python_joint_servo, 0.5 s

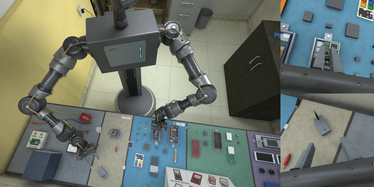R joints 63 53 -101 91 -12 -25 -87, 618 -348 79, 65 18 -74, 26 -97 0, 63. L joints 72 24 -125 101 -15 -51 -57, 533 122 41, 59 -19 -79, -31 -95 0, 12. Torso joints 856. Base. Camera 644 2 1113, -40 5 -91, 17 98 -3
right.servo_j([1.095, 0.919, -1.768, 1.581, -0.217, -0.439, -1.515])
right.gripper.move(0.063)
left.servo_j([1.251, 0.423, -2.187, 1.759, -0.267, -0.895, -0.997])
left.gripper.move(0.012)
torso.move(0.856)
base.move(0.000, 0.000, 0.000)

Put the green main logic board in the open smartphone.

right.servo_j([1.095, 0.919, -1.768, 1.581, -0.216, -0.440, -1.516])
left.servo_j([1.217, 0.421, -2.188, 1.724, -0.220, -0.887, -1.043])
left.gripper.move(0.011)
